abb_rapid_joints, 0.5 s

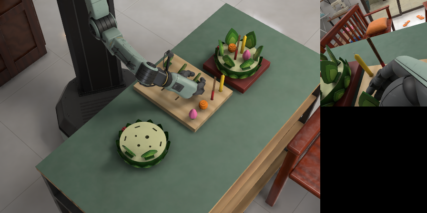R joints -18 12 90 49 -83 14, 482 354 72, -59 59 -55, 80 52 -29, 25, tips 20 34 148, 31 77 150, 8 78 150, -14 48 80. Torso joints 680. Base. Camera 1549 -83 1480, -56 15 -81, 27 96 -1
MoveAbsJ [-17.7,12.0,90.0,49.0,-83.2,14.0], vmax, fine, tool0;
g_MoveTo 24.5;
Set_thumb [19.8,33.6,148.4];
Set_index [31.2,76.6,150.0];
Set_middle [8.1,77.8,149.6];
Set_ring [-13.5,48.1,79.5];
Set_torso [680.1];
Set_base [0.0,0.0,0.0];

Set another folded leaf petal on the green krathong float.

MoveAbsJ [-18.0,11.7,89.8,49.0,-82.5,13.8], vmax, fine, tool0;
g_MoveTo 10.1;
Set_thumb [19.4,40.5,148.4];
Set_index [31.2,67.0,150.0];
Set_middle [8.1,69.6,149.6];
Set_ring [-13.6,48.7,79.2];
